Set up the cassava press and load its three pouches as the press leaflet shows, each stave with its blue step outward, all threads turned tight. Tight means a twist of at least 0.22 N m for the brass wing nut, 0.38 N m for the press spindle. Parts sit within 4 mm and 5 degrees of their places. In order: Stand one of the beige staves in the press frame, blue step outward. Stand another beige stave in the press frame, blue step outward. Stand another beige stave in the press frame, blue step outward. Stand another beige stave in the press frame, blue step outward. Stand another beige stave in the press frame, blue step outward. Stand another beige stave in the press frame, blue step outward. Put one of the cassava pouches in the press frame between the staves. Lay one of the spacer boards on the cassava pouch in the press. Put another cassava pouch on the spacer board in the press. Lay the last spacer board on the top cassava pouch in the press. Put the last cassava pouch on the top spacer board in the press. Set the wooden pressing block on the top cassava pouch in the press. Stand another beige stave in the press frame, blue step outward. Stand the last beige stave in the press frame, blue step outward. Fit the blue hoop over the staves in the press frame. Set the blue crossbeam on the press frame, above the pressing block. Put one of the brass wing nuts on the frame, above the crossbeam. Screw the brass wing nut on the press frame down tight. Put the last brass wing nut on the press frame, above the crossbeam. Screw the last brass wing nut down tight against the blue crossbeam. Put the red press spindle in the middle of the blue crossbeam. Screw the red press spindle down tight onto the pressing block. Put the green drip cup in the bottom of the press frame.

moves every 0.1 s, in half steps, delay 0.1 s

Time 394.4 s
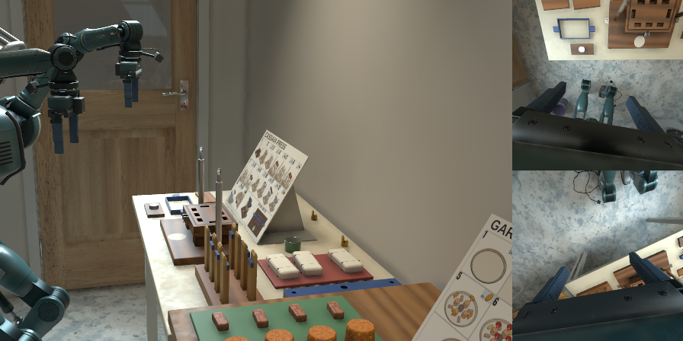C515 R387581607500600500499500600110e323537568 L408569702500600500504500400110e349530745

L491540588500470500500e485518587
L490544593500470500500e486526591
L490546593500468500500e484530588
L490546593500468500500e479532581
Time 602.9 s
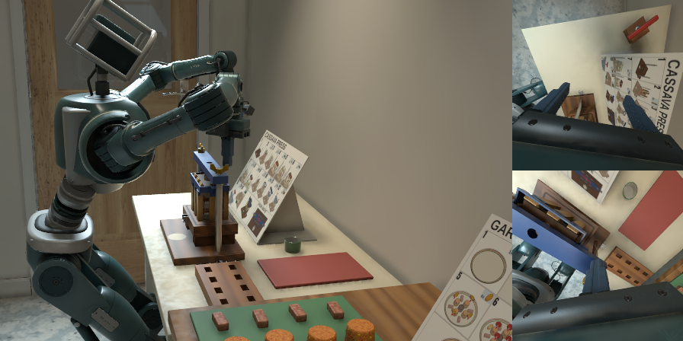C515 R486597633500600500592500461000e477549559 L478590745500600500600500490098e413555779

R487500458499462498500
R471502464498462501500
R460502476498464501500
R454500492500464500500
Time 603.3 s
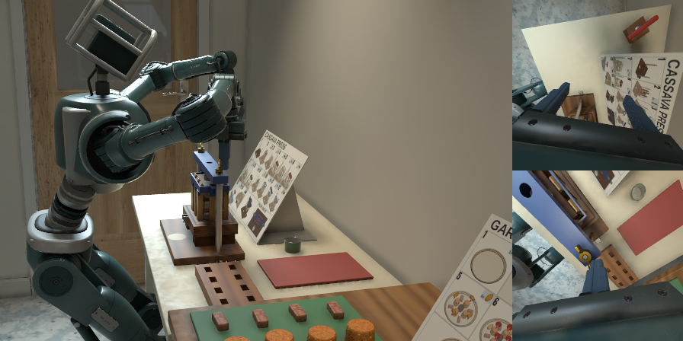C515 R482598626500600500599500487000e474553552 L478590745500600500600500490098e413555779

R455500511500464500500
R463500527499464503500e511480524
R476500540499464503500
R492500546500464500500
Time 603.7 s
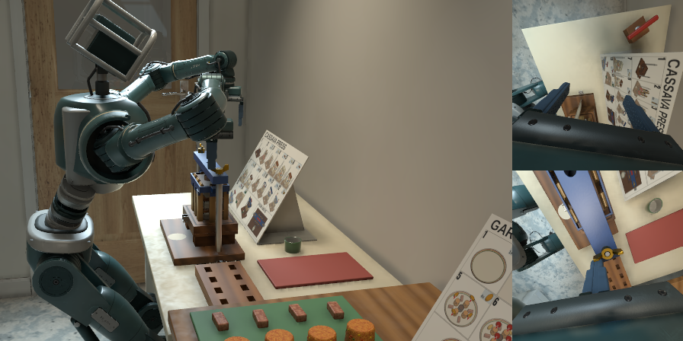C515 R475598629500600499600500510000e475551554 L478590745500600500600500490098e413555779

R510500544500462500500
R525500538501464502500
R538502525501464502500
R545502511502464499500
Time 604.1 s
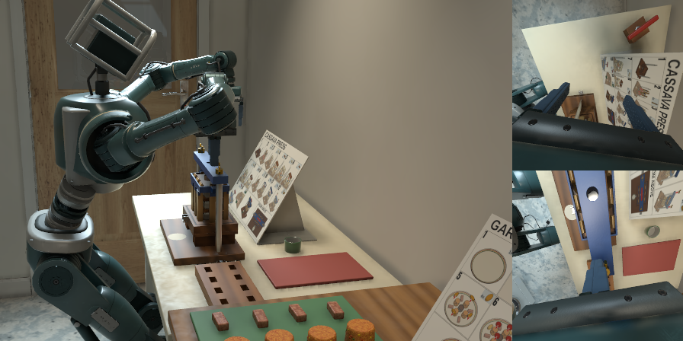C515 R478598638500600500592501539000e481550563 L478590745500600500600500490098e413555779

R547500491500462500500
R539500476500464500500
R526500463500464500500
R512500456499464498500e481516460
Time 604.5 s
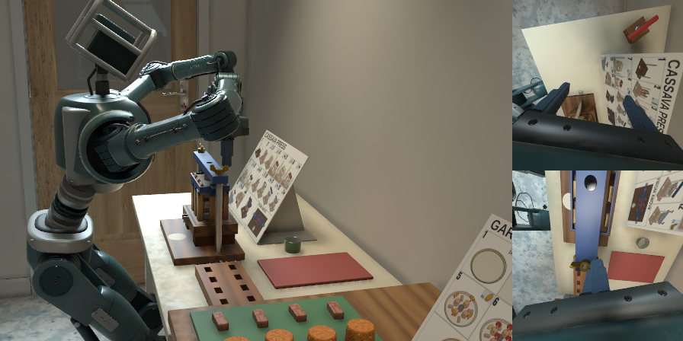C515 R486598634499600500579500562000e481554560 L478590745500600500600500490098e413555779

R492500455499462498500e477514458
R476500461500462500500e477512462
R462500472500464500500
R455502487498464501500
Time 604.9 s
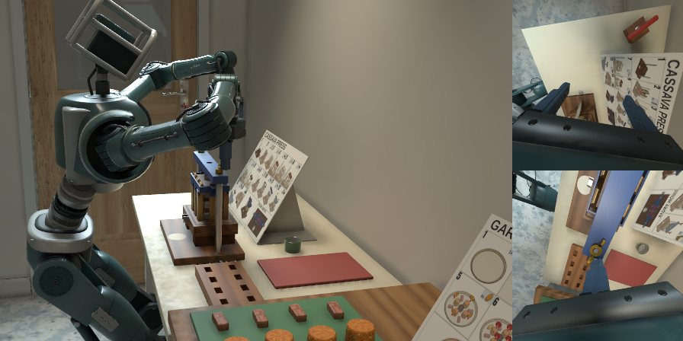C515 R482598626501600501559499580000e477557552 L478590745500600500600500490098e413555779

R454502507498464501500
R459500522498462501500
R471500536500462500500
R487500545501464502500
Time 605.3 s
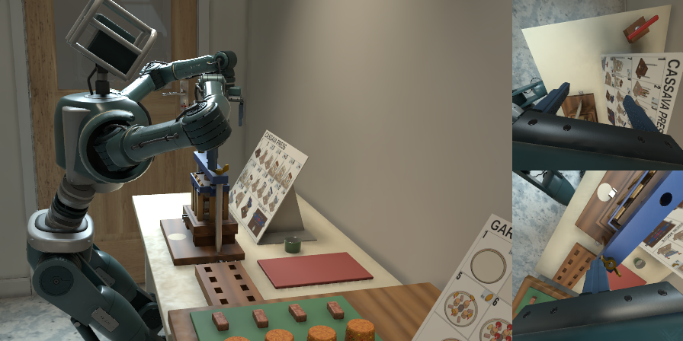C515 R475598629501600500536500593000e479555556 L478590745500600500600500490098e413555779

R507502546501464502500
R520500542500462500500e521492539
R536500529500464500500
R543500514500464500500
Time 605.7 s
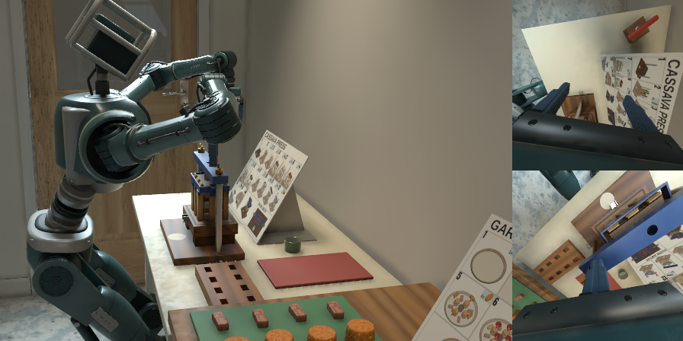C515 R478598637500600500510500600000e483554564 L477590745500600500600500490098e413555779

R545500496500464500500
R539500483500466500500
R526500485500478500500
hold
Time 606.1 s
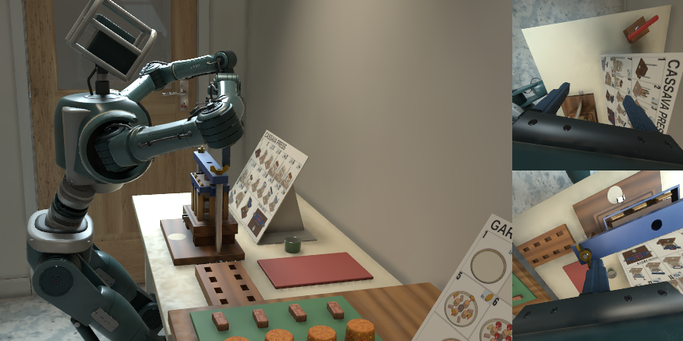C515 R486598636500600500487500599000e484558563 L478590745500600500600500490098e413555779

R502500499
hold
hold
R500488500
R499478498500500500532
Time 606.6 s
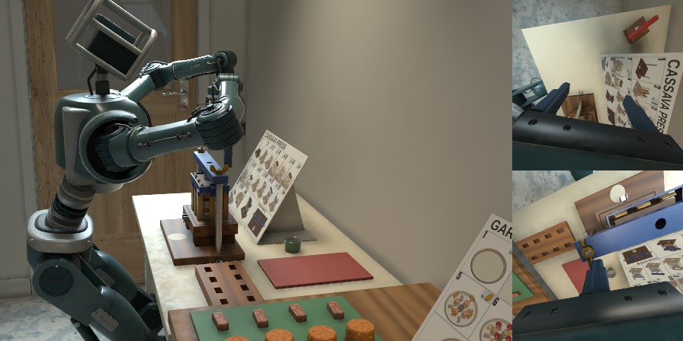C515 R486598636500600500487500599000e484558562 L478590745500600500600500490098e413555779

R488480493
R478492486500498500500
R473500482500496500500
R476500482500496500518
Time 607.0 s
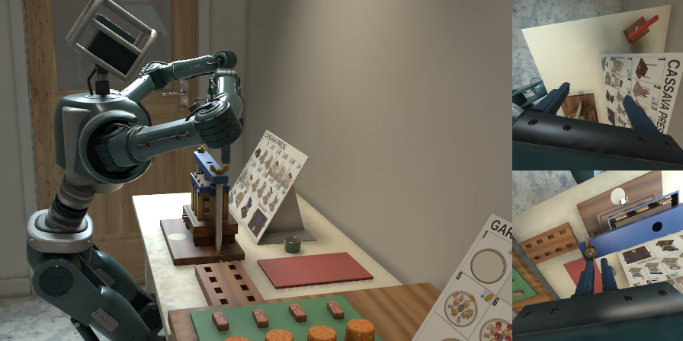C515 R483595634500600500486500599023e482557560 L478590745500600500600500490098e413555779

R485500488
R495502496
R500516500
R500530500e499506496
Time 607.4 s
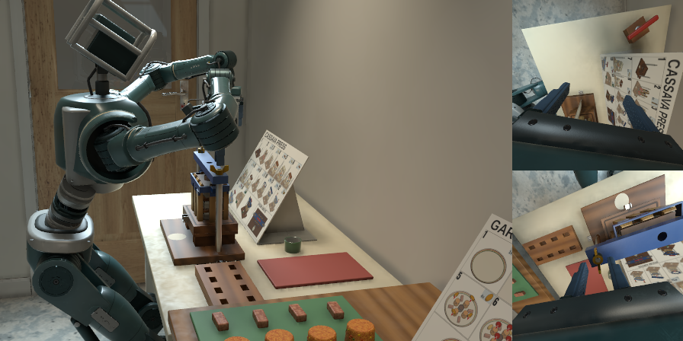C515 R480595632500600500485500599036e482558559 L478590745500600500600500490098e413555779

R499534498
R500528500
R500516500
hold
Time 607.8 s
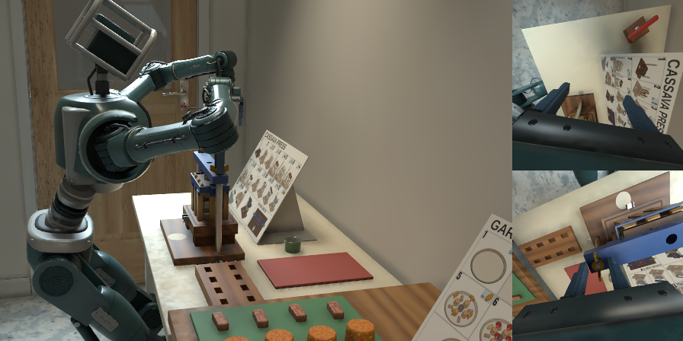C515 R480601632500600500485500599036e482559558 L478590745500600500600500490098e413555779

hold
R498500501500500500476
hold
hold
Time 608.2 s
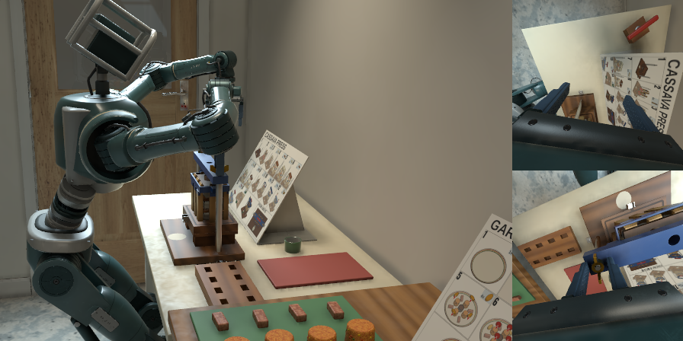C515 R480602632500600500485500599029e482559558 L478590745500600500600500490098e413555779

hold
hold
hold
R500500500500506500500
R502500499500540500490
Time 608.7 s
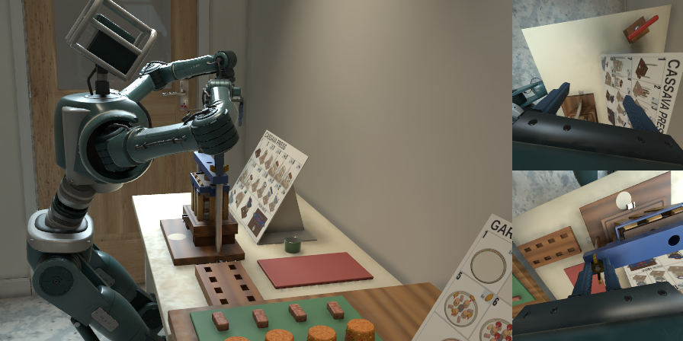C515 R480602632500600500486500599020e482559558 L478590745500600500600500490098e413555779

R502500499500576500500
R502500499502594499500e491484497
R502500499502600499500
R502500499500600500500
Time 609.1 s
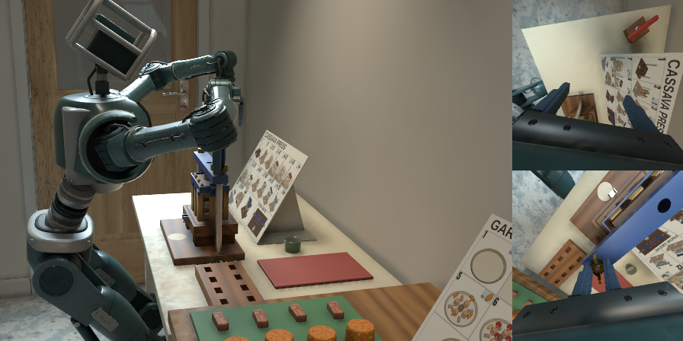C515 R480602632500600500545500589020e480557558 L478590745500600500600500490098e413555779

R502500499500600500500
R502500499499600498500e492482498
R501500497499600498500
R501500497500600500500
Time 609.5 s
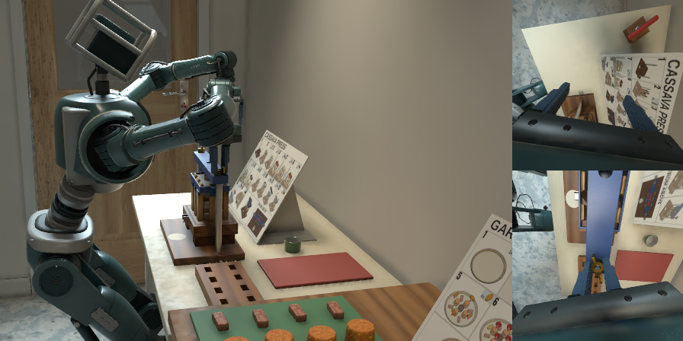C515 R480602632500600500593500538020e479554557 L478590745500600500600500490098e413555779

R500500500500600500500e492482498
R500500500500600500500
R500500500499594498500
R502500499500562500490
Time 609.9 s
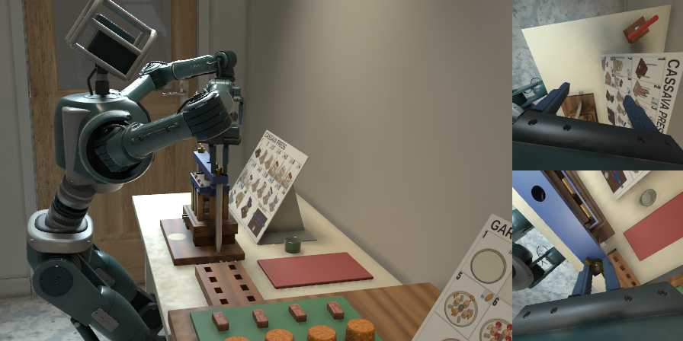C515 R480602632500600500595500470021e478551557 L478590745500600500600500490098e413555779

R502500499502526499490
hold
hold
hold
hold
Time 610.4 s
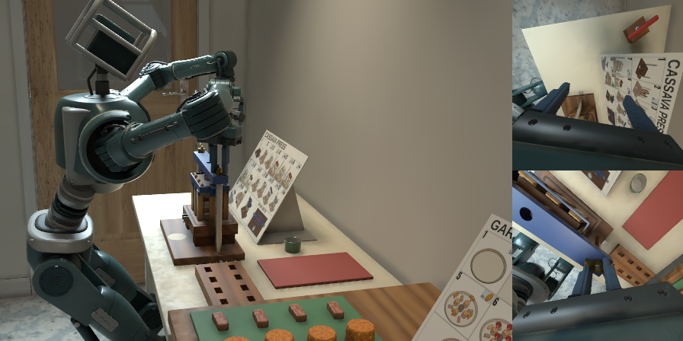C515 R480602632500600500592500460021e477551557 L478590745500600500600500490098e413555779

R502500499500502500512
hold
hold
hold
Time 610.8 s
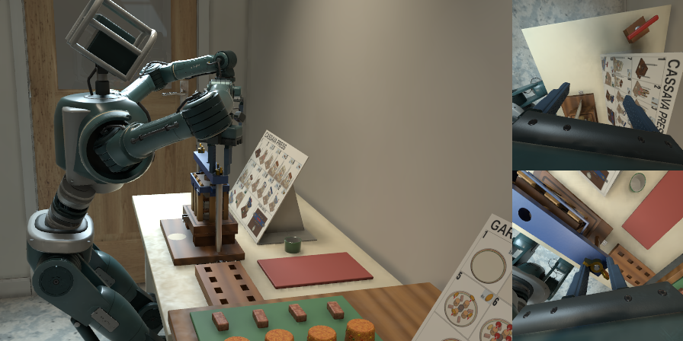C515 R480602632500600500591500459033e477551557 L478590745500600500600500490098e413555779

R498488501 L504500507500490500460
R500466500 L513500516500474500460
R517454489 L522502526500456500460
R548460471 L528502534500442500460
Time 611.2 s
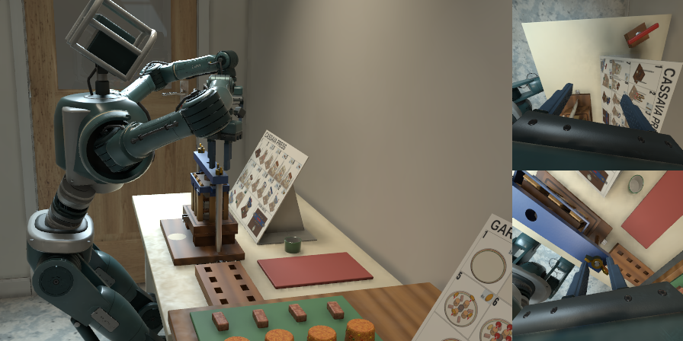C515 R481596631500600500591500459033e476550557 L480590748500600500600500507078e414555778

R574474453e485512474 L533500538500432500460
R590486445e487518473 L535500542500430500465
R594494442499500498500e491520479 L535502542502430499500
R594496440e494520484 L535502542502430499500
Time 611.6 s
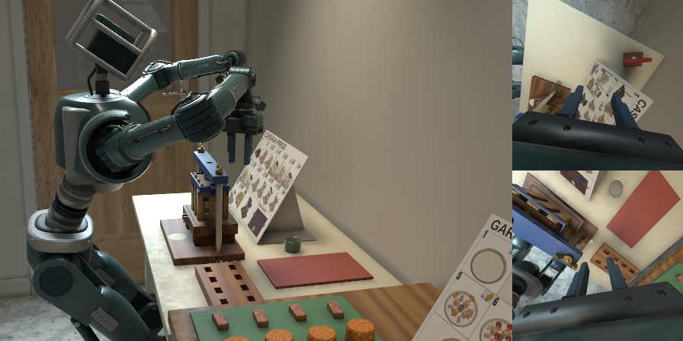C515 R498592620499600500591501459033e474553551 L487590757500600500584500554042e417554777

R591496442e499514491 L534500540500432500500
R586496445 L532500541500432500500
R573498454 L532502541502430499500
R551498468 L534502540502432499500
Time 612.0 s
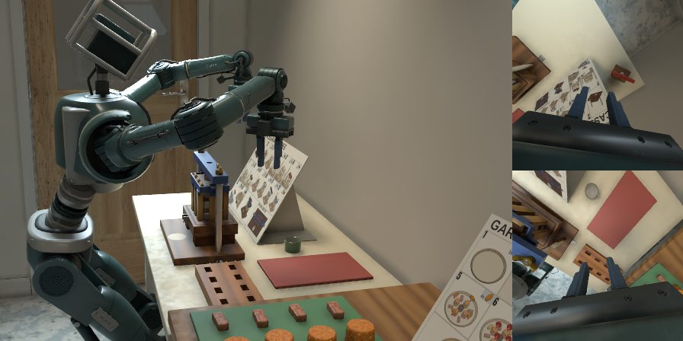C515 R516591609499600501591501459033e474556550 L494591765500600500547500588034e421554774

R529498483 L534500540500432500500
L533500543500432500500
L533502543502430499500e532492476
L534502540502430499500
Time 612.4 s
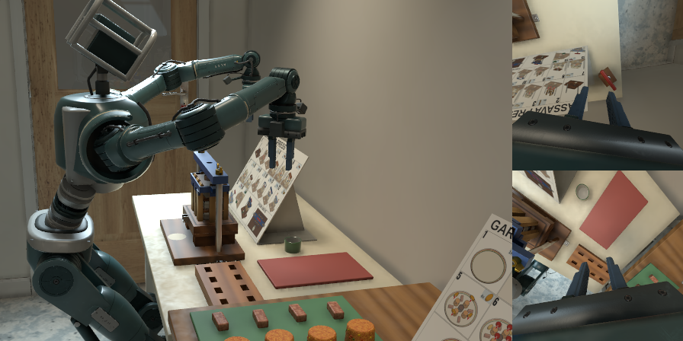C515 R520591607500600500591501459033e474556551 L501591774500600500499500600034e428553770

R500500500 L534502540502430499500
L534508540500432500500
L531526539502436499500
L528554534503442501500
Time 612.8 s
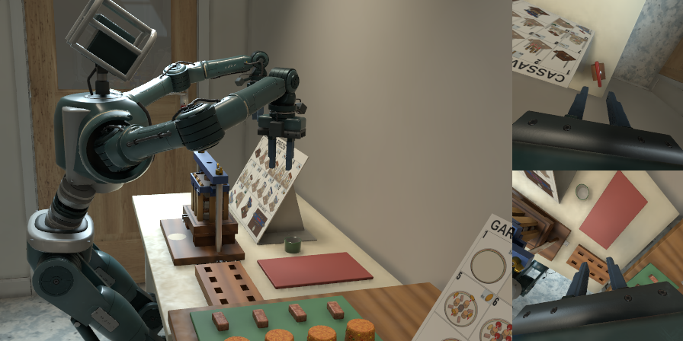C515 R520591607500600500591500459033e474556551 L508593782500600499451501587034e437555763

L520582527503458501500
L513602516500474500500
L506608508500488500500
R500500500 L503610505500494500500
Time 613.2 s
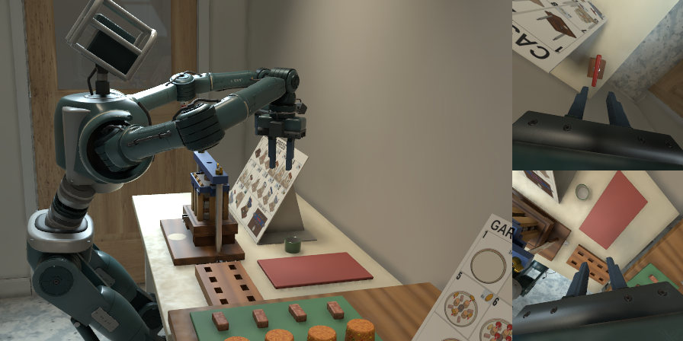C515 R520591607500600500591500459033e474556551 L511613786499600500433500574034e440564764

L502606503
L501602502501498497500
L500584500
L500558500
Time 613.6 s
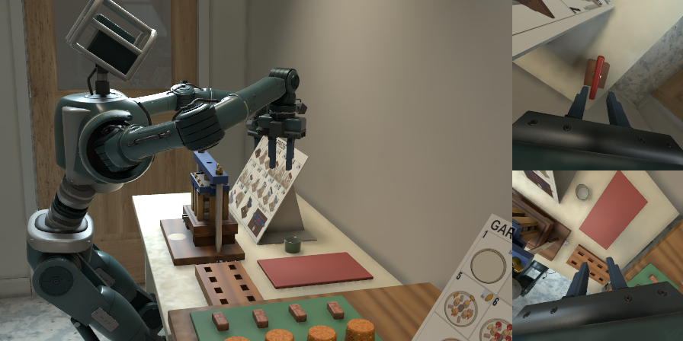C515 R520591607500600500591500459033e474556551 L511632786500600500432500573034e439571766

L500532500500500500500
hold
L500502500
hold
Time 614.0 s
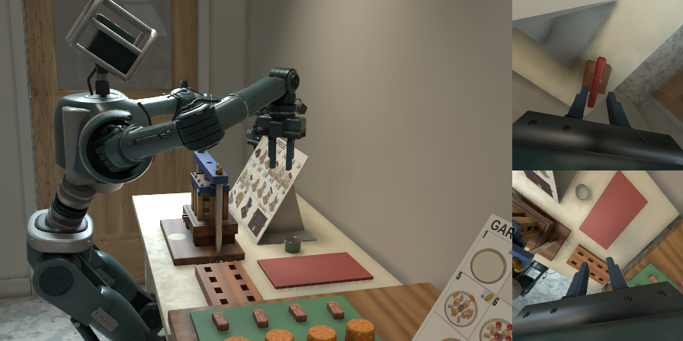C515 R520591607500600500591500459033e474556551 L512638786500600500432500573034e439575767

hold
L501512494500498500500
L502524489
L501532490
L500532493500498500500
L499528496
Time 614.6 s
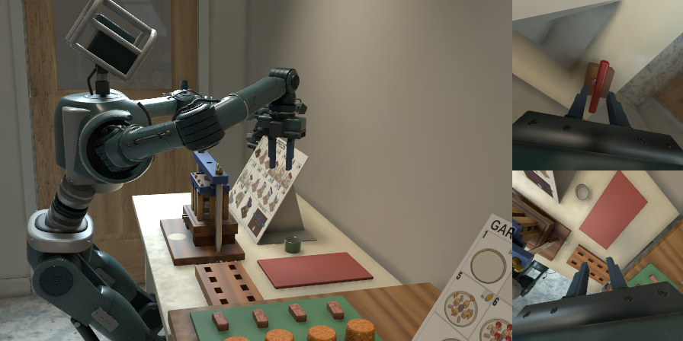C515 R520591607500600500591500459033e474556551 L512642785500600500431500572034e439577767

L501520497500500500474
L500512500
hold
hold
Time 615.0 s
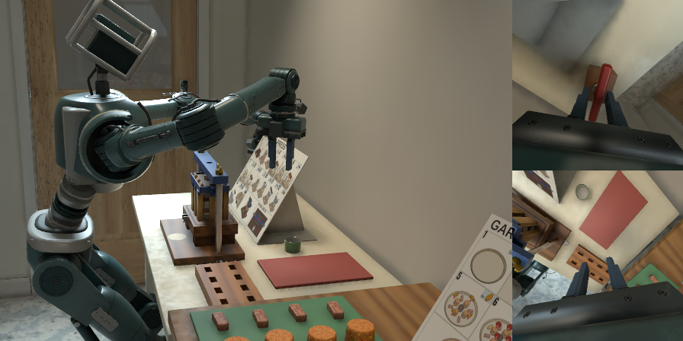C515 R520591607500600500591500459033e474556551 L512646784500600500431500572020e439579767

hold
hold
hold
L500478500
L500452500
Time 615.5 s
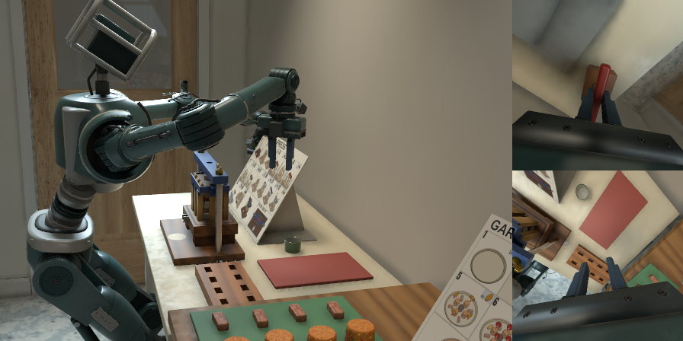C515 R520591607500600500591500459033e474556551 L512647784500600500431500572016e439579767

L503420501
L502402499
L498392497500502500500e495444496
L493390490500504500500
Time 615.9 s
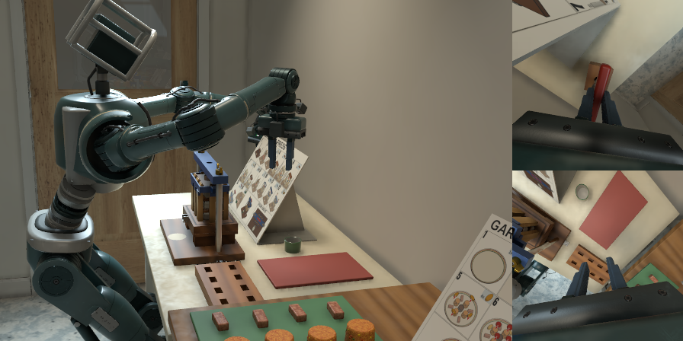C515 R520591607500600500591500459033e474556551 L512629784500600500431500572015e438569767

L486394483500508500500
L480396473500514500500
L470404462498520501500
L462410451498526501500
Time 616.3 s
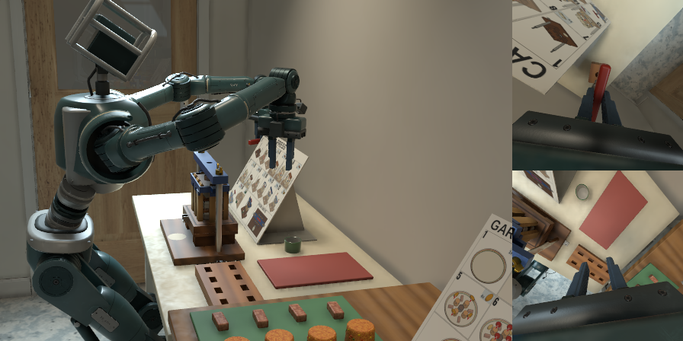C515 R520591607500600500591500459033e474556551 L508608780501600500437500577015e433559768

L456420441500532500500
L453428433500536500500
L449440423498540501500
L447452417499542503500
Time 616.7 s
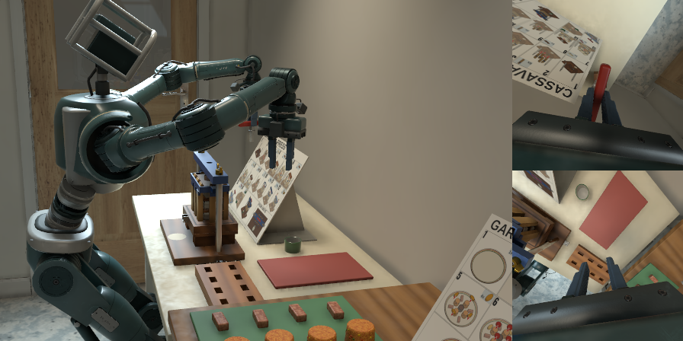C515 R520591607500600500591500459033e474556551 L500593769501600501453500588015e426553771

L447466410498544501500
L450476406498546501500e476480504
L452482402498548501500
L455486400498550501500
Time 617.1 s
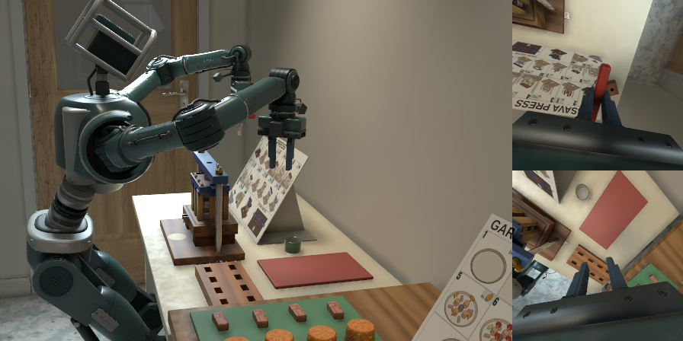C515 R520591607500600500591500459033e474556551 L489585751501600500483500599015e419549773

L459488398498550501500
L462488396498550501500
L465486393498548501500
L468486391498550501500
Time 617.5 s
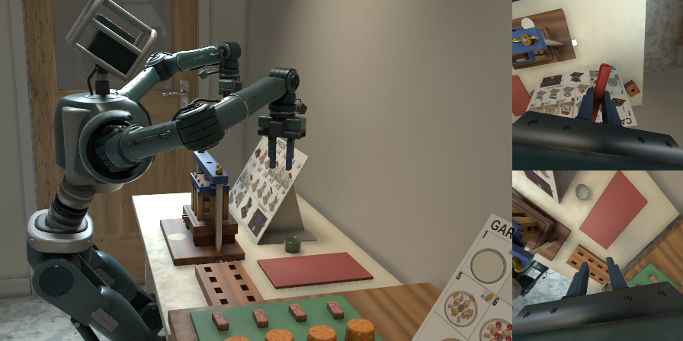C515 R520591607500600500591500459033e474556551 L479582728500600500523500597015e421545770

L473486391498550501500
L476488391500548500500e536474457
L480490391500548500500e539472450
L482490390498548501500e544476444
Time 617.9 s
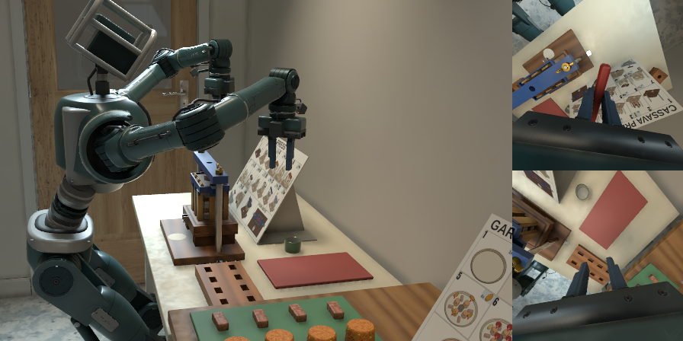C515 R520591607500600500591500459033e474556551 L474580708500600501551499586015e426541764

L487494391498548501500e548482439
L490496391498548501500
L495498391499548498500
L497500391499546498500
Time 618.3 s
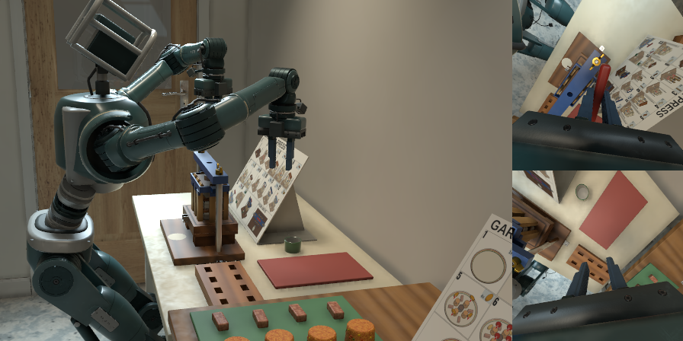C515 R520591607500600500591500459033e474556551 L471578683500600501580500559015e439536747

L499510397500542500500
L502520412498536501500
L504530445497524499500
L502530477499510498500
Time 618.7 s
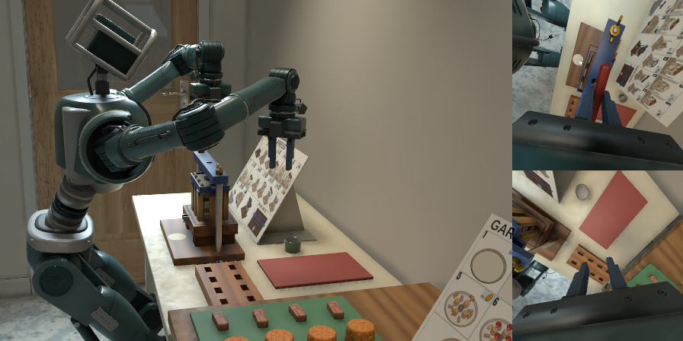C515 R520591607500600500591500459033e474556551 L471581663500600500594500534015e447537733

L499522496
L500508500500500500500
hold
hold
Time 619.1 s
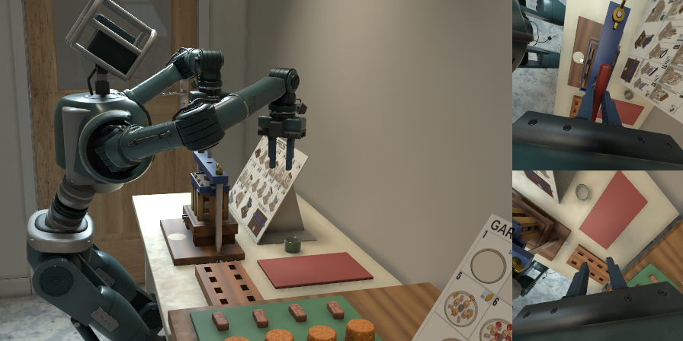C515 R520591607500600500591500459033e474556551 L471585661500600500595500532015e448539733

L499506506
L497516509
L498522508
L499520503501500502500e501502504
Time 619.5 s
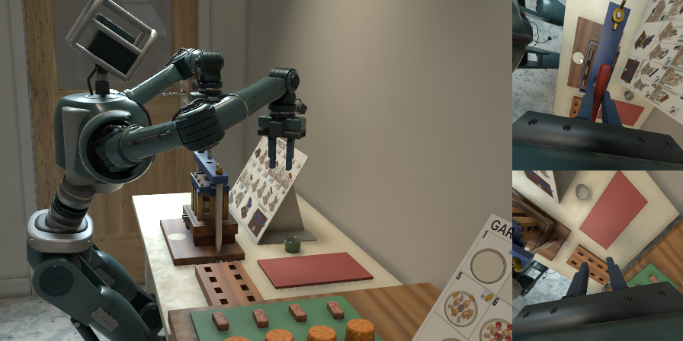C515 R520591607500600500591500459033e474556551 L471587662500600500595500532015e448540734

L500516500
L500512500
hold
hold
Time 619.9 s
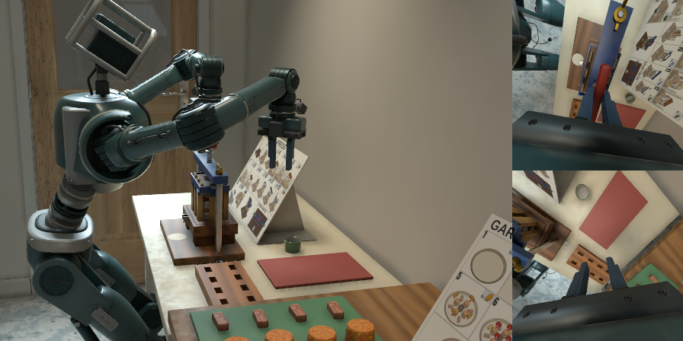C515 R520591607500600500591500459033e474556551 L471590663499600501595500532016e449540734

L500502500500544500500
L500504500500590500500
L500504500500610500500
L502504499500612500500
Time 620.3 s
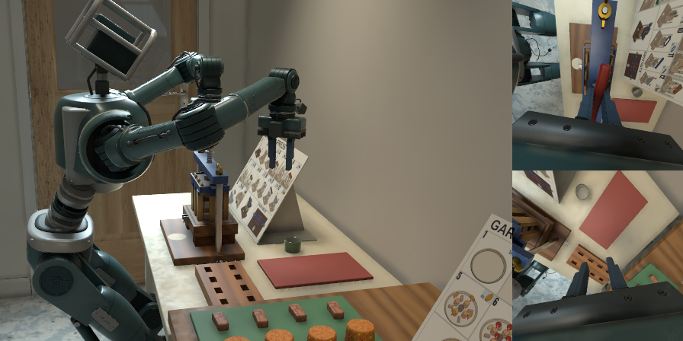C515 R520591607500600500591500459033e474556551 L471590663500600501600500502016e450543735

L503504501500612500500
L503504501500612500500e513528498
L503504501500612500500e509520499
L503504501500612500500e503506501
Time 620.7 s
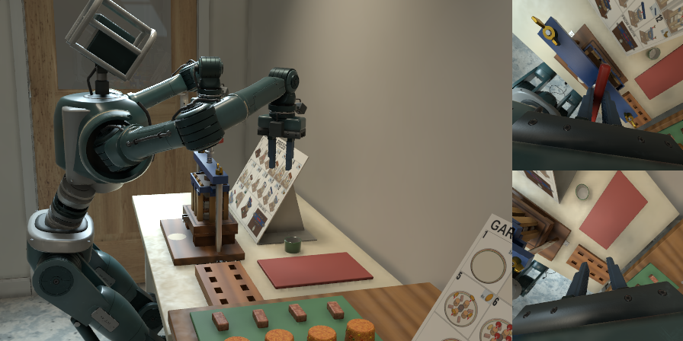C515 R519591607500600500591500459033e474556551 L471590663500600500564500423015e454550735

L503504501500612500500
L503504501500612500500e498498501
L503504501500612500500
L502504499500612500500e498498501
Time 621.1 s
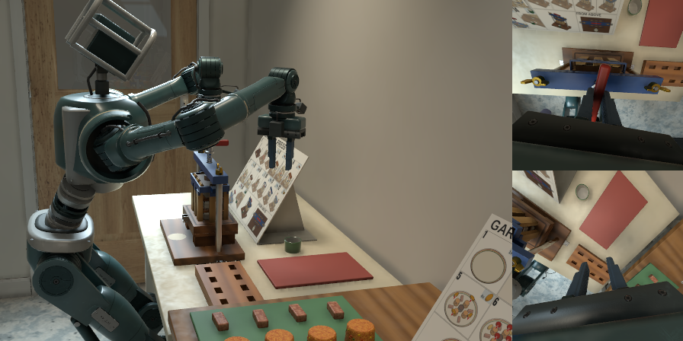C515 R520591607500600500591500459033e474556551 L471590663500600500489500401016e454551735

L503504501502612499500e500500500
L502504499502606499510
L503504501502568499507
hold
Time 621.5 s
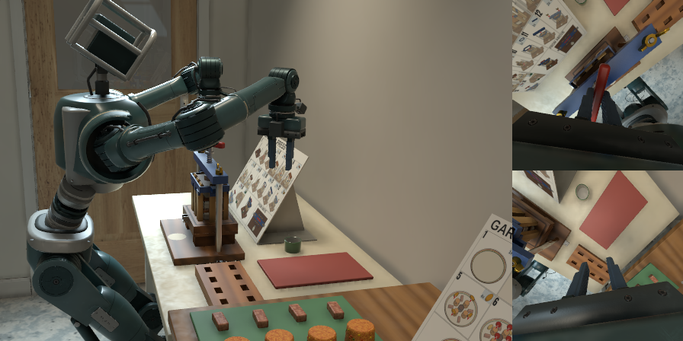C515 R520591607500600500591500459033e474556551 L471591662500600500424500435025e455553735

L498500501500504500500
hold
L500500500
hold
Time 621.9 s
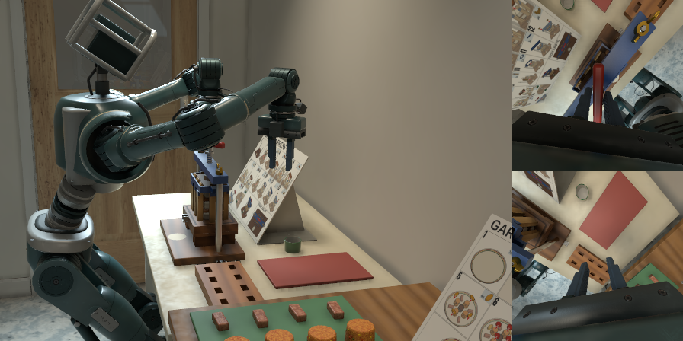C515 R520591607500600500591500459033e474556551 L471591663500600500421500439023e455553735

hold
L498482501
L498466504
L504470507
L512486511501500502477
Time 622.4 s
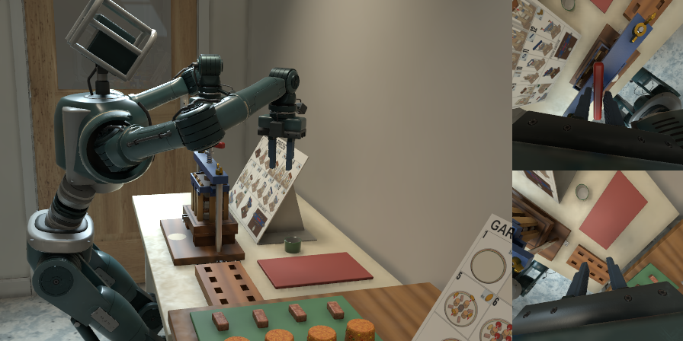C515 R520591607500600500591500459033e474556551 L470588663501600500421500438023e455551734

L525496519e495498511
L531500525
L530502523
L522506519
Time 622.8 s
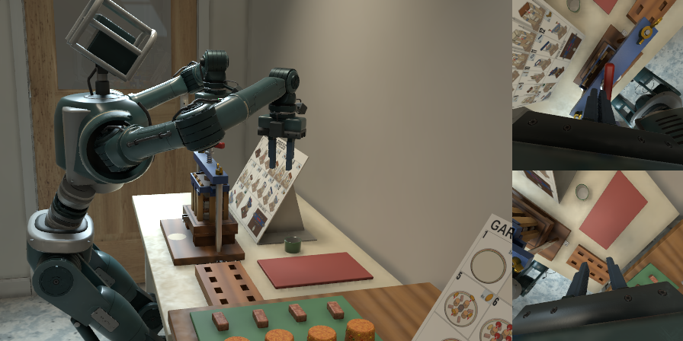C515 R520591607500600500591500459033e474556551 L475586666500600500421500438000e454551736

L515516512
L507524500499498498500
L508522473500488500500
L509512448500478500500
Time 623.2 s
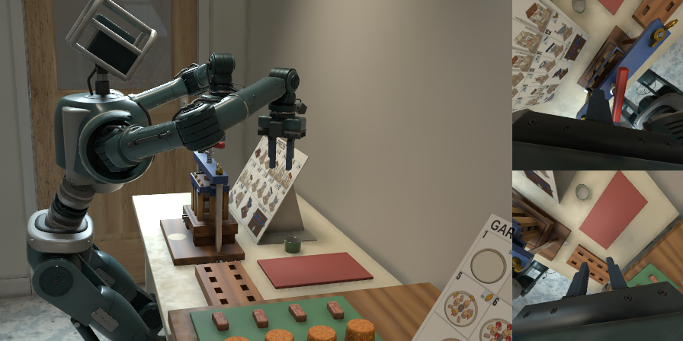C515 R520591607500600500591500459033e474556551 L478589668500600500422500437000e455553736

L497504435500472500500
L476502439499472498500
L455500453499472498500
L440500471500472500500
